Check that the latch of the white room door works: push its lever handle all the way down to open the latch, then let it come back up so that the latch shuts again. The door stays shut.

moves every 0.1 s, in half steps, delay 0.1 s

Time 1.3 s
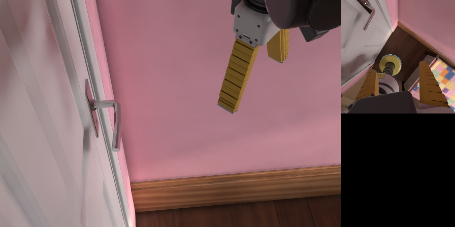C552 R529636373500600500565500576111e552550267

hold
R500504500
R500516500e500516500
R500532500e500534500
R500548500e500546500
R500552500e500544502
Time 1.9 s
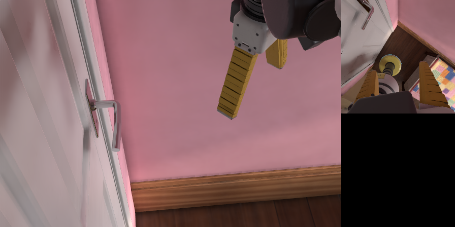C552 R529641373500600500565500576111e552553267

R500552500e500544502
R500548500e500544500
R500544500e500544500
R500542500e500544500
R500542500e500544500
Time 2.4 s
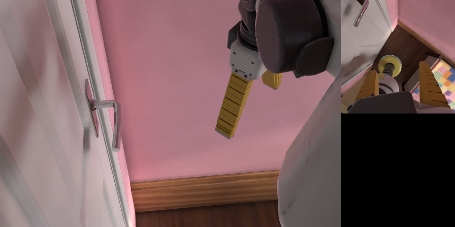C552 R529653373500600500565500576111e552564268

R500540500e500544498
R500530500e501544496
R500516500e501530496
hold
hold
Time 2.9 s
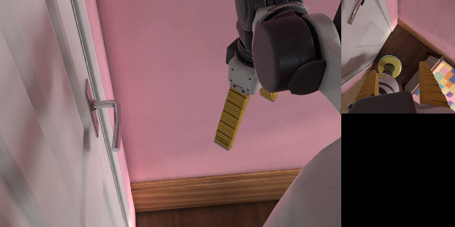C552 R529661373500600500565500576111e552575267

R500502500
hold
hold
R498506502497502504500
R493512505495504507500
R484524510492508515500
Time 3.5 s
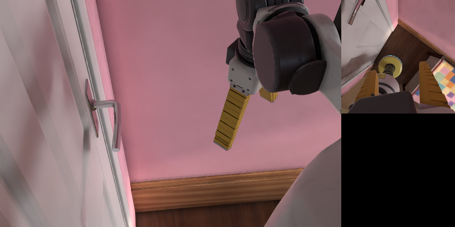C552 R529661373498600499566502575111e552575268

R476536513489512521500
R471542516484514526500
R469542516481516530500
R467542515481518532500
R464540513481518532500
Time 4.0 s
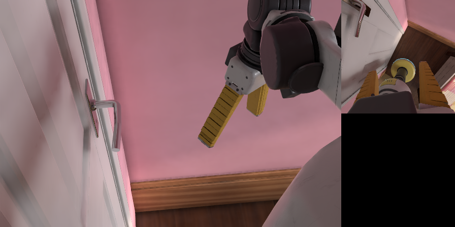C552 R522671377477597488571525566111e549574280

R462536513481516532500
R462536513481516532500
R460532510481518532500
R458528510481518532500
R458526508481518532500
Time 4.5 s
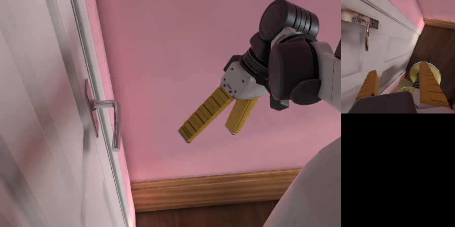C552 R512680380449583478569554548111e549575297

R459524506483518532500
R457520504481518532500
R457518504481516530500
R455516503481516532500
R453512501481516532500
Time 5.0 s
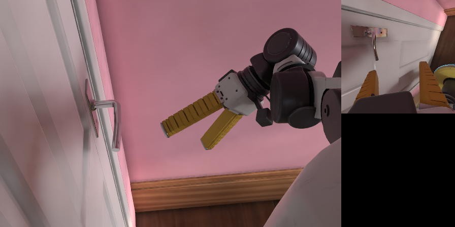C552 R501686381426562476557578527111e549579314

R456508500483516530500
R460508500484516526500
R470504500489512521500
R480502499492506513500
hold
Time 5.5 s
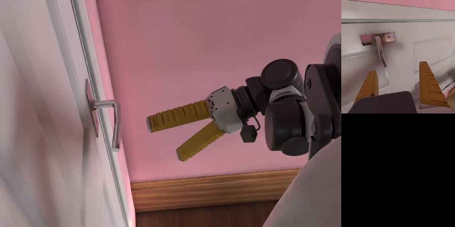C552 R491688381411541480540591510111e549585327

hold
R500500500
hold
R498500500
R490502499
R476504498
R454508497500502500500
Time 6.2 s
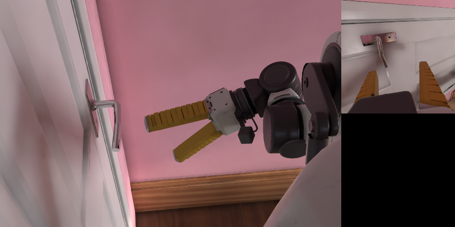C552 R489688381410540480539592509111e549586329

R434510496
R430510494
R434512494
R448518496
R458524498
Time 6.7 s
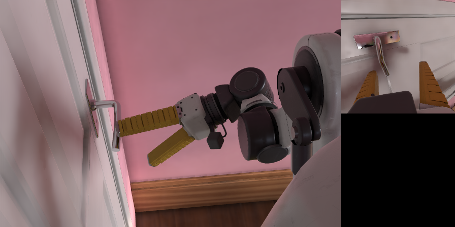C552 R475690380410540480539592508111e542587330

R474528498
R490530497
R498534500
R498538502500500500500
R499540506
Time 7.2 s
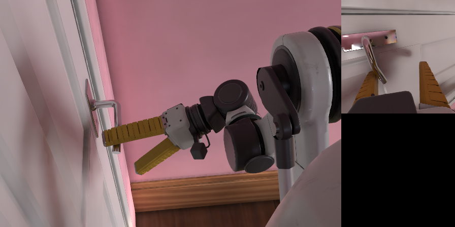C552 R469698379410539480538592508111e538592337

R499540508
R498538512
R498534514
R498528514
R498522514
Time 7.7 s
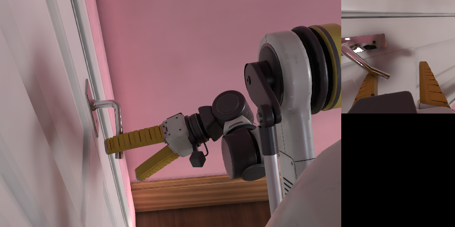C552 R468707381410539481538592508111e537599345

R498518512
R498514512
R498512512
R500510512
hold
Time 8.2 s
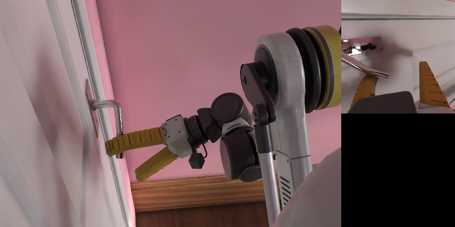C552 R468710383410539481538592510111e536602348

hold
R499500504
R500492498
R499480492
R498472486
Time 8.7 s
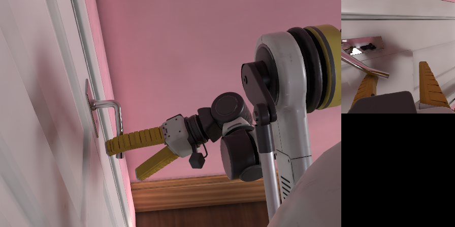C552 R468709383410539481538592510111e536601347

R498464486
R499464490
R499462494
R499462496
R498460498
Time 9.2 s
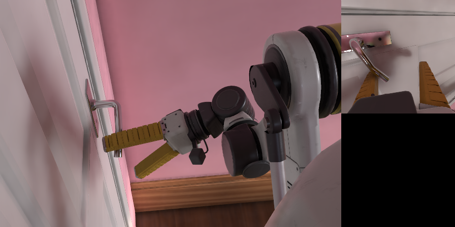C552 R468701380410540481539592509111e537594339

R502460500
R518458503
R538458504
R568464504
R590474507
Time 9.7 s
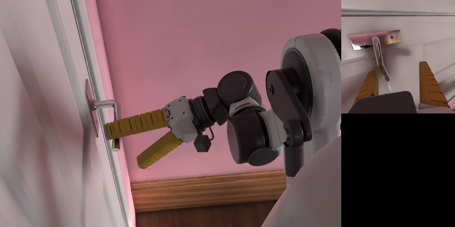C552 R472691380410540480539592508111e541587330

R604482507
R604488507
R598490506
R586492507
R564496505
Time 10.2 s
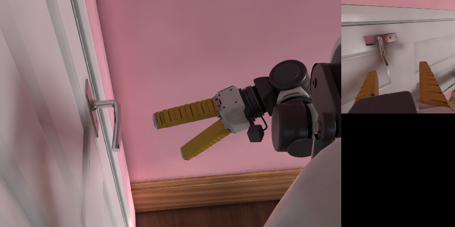C552 R496686382410539481538592508111e551585327

R540498502
R518500501
hold
hold
R500500500
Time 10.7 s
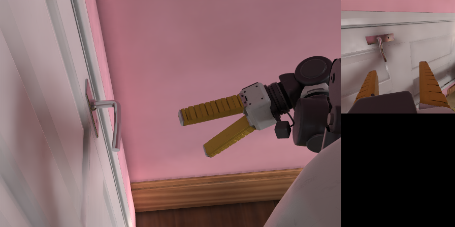C552 R506685382410539481538592508111e555585327

hold
hold
hold
hold
hold
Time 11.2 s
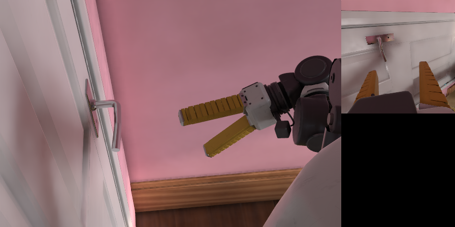C552 R506685382410539480538592508111e555585327

hold
hold
hold
hold
hold
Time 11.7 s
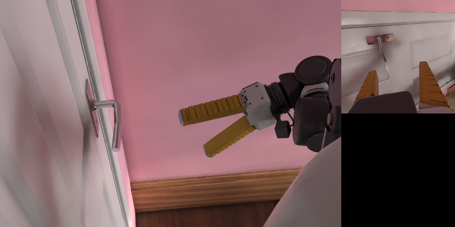C552 R506685382410539480538592508111e555585327

done
